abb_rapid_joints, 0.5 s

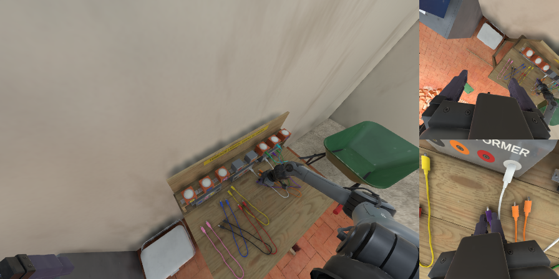R joints -18 52 -6 73 -44 -13 31, 311 -534 31, 26 13 -96, 44 -90 0, 13. L joints 162 43 -120 129 -77 53 -169, 321 210 653, 0 0 -100, 38 -92 0, 94. Torso joints 629. Base. Camera 221 -44 955, 50 -36 -79, -58 -81 0
T_ROB_R: MoveAbsJ [-17.7,52.3,-5.5,73.5,-44.5,-12.6,31.0], vmax, fine, tool0;
T_ROB_R: g_MoveTo 13.2;
T_ROB_L: MoveAbsJ [162.2,42.6,-120.3,129.4,-76.9,52.6,-168.7], vmax, fine, tool0;
T_ROB_L: g_MoveTo 94.0;
Set_torso [628.8];
Set_base [0.0,0.0,0.0];

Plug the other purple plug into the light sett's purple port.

T_ROB_R: MoveAbsJ [-17.3,52.5,-6.0,73.1,-44.7,-12.2,30.0], vmax, fine, tool0;
T_ROB_R: g_MoveTo 25.0;
Set_base [0.1,0.0,0.0];
